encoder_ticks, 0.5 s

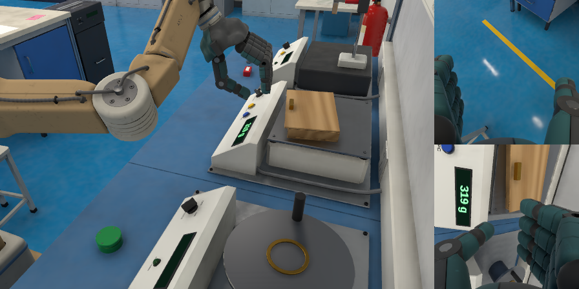R joints 32 84 86 47 -109 71, 472 -737 1050, 9 -57 -82, 14 -80 58, 40, tips 0 -34 180, 43 31 183, 14 31 183, -14 31 183, -43 31 183. L joints 7 34 102 57 -60 53, 576 295 702, 60 -42 -68, -63 -77 -8, 156, tips 0 97 180, 43 -93 183, 14 -93 183, -14 -93 183, -43 -93 183. Torso joints 391. Camera -297 -936 1426, 76 30 -58, 35 -94 -2
2410,3006,3028,2578,805,2857,40,0,-34,180,43,31,183,14,31,183,-14,31,183,-43,31,183,2122,2436,3204,2697,1364,2653,156,0,97,180,43,-93,183,14,-93,183,-14,-93,183,-43,-93,183,391

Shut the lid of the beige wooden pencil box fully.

done
